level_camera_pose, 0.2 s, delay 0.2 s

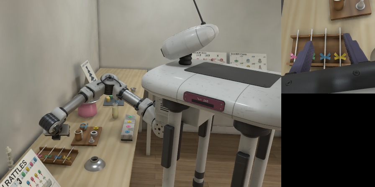R -384 633 1085, -6 67 74, 100 0 8, 55. Base. Camera 793, 1 35 94, 100 -2 0
R404658521494567574600500508055 B500500500

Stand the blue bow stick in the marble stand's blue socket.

R396670522508564576599500490055
